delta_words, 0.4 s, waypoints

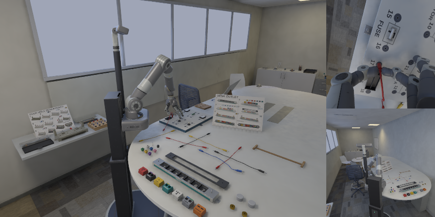R 77 746 1818, 8 100 -4, 88 -9 -46, 5, tips 0 -17 157, 30 95 176, 0 12 159, -30 95 176. Base. Camera 798, -1 35 94, 100 2 0

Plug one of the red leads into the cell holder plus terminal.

R right 2 away 1 tipaway 0 close 1t500496500i500519490m500505500r500519490 B500500500
